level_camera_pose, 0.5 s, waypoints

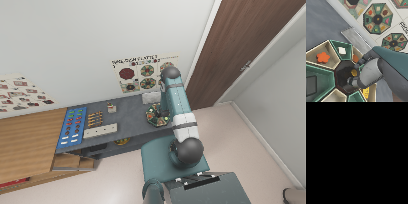R 59 917 497, 3 100 3, -21 -2 98, 20, tips 15 23 124, 16 71 126, 7 44 70. Base. Camera 985, 0 83 56, 100 0 0
R515729374503600503479498598020t500500500i500500500m500500500 B500500500

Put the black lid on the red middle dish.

R515723374503600502479498598020m500500504
